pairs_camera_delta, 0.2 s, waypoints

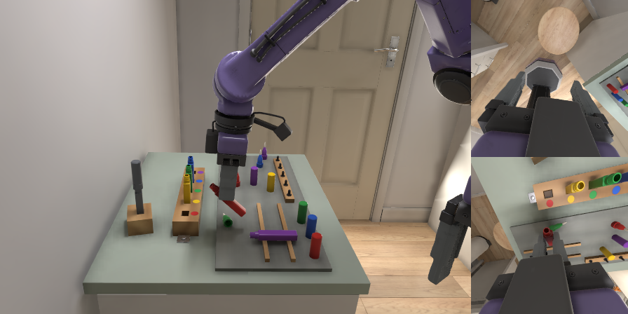R -16 63 674, -10 91 40, -3 -40 92, 17. L 250 137 343, -3 92 40, -58 -34 74, 94. Camera 421, 3 -92 -40

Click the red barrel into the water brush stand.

R: position x=-23 y=-9 z=-1 rotation rx=-0.5 ry=-4.9 rz=+11.2 grip=-17 | L: position x=+0 y=-1 z=+0
